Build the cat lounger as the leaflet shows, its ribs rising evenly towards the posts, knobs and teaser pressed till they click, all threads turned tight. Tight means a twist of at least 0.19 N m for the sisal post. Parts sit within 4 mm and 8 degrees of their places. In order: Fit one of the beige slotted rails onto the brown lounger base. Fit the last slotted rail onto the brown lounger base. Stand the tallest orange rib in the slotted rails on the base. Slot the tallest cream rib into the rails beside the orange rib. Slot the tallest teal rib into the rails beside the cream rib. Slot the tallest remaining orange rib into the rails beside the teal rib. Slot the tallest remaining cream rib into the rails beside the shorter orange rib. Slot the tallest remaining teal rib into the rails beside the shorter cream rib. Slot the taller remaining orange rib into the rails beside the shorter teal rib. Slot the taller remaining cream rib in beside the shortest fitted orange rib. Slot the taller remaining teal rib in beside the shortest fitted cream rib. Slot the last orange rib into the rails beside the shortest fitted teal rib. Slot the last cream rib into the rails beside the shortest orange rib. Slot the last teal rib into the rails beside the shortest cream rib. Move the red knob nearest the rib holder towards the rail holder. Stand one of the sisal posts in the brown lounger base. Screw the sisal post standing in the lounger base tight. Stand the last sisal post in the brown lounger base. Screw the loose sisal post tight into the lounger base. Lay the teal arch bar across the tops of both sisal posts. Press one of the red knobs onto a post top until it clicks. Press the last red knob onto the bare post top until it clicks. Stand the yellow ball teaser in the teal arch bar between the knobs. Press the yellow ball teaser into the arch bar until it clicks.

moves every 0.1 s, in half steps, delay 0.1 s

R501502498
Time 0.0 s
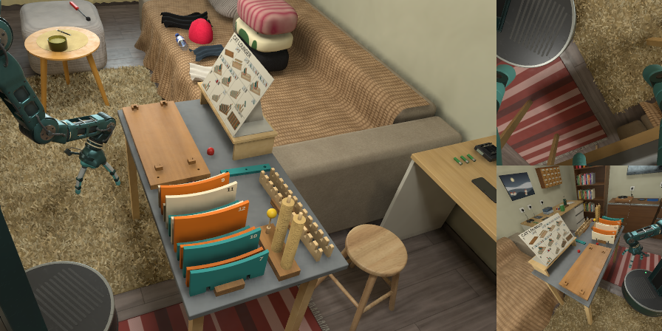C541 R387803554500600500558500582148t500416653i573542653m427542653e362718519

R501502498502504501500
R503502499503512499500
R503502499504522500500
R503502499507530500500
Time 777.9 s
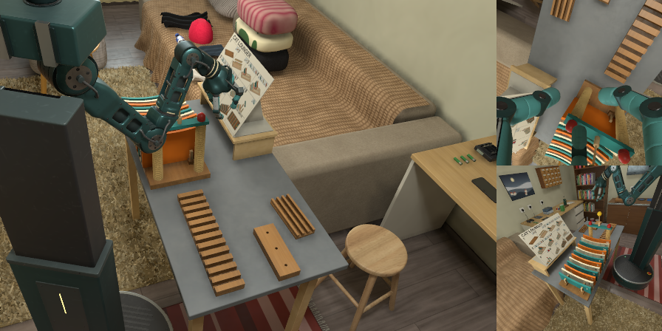C541 R502699543520597516407524472050t500467652i529517652m471517652e448705505

hold
hold
hold
hold
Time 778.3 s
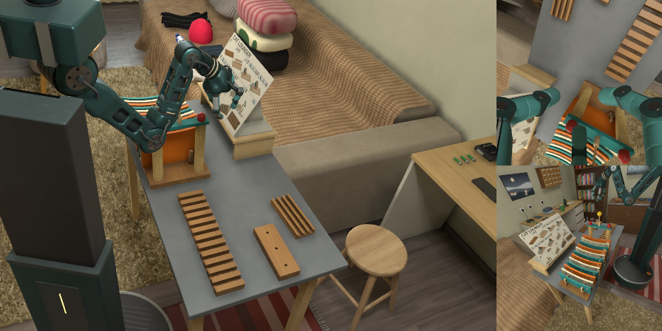C541 R502699543520597516407524472050t500467652i529517652m471517652e448705505

done
